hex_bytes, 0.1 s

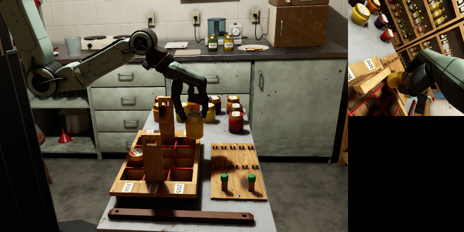R 42 375 914, 10 93 -36, 97 -1 24, 27, tips 20 25 149, 19 87 150, 8 54 75, -13 52 67. Base. Camera 531, -2 38 92, 100 5 0

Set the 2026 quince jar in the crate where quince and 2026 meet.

74671C84D800800800E567FF7F2800800800800800800800800800800800800800
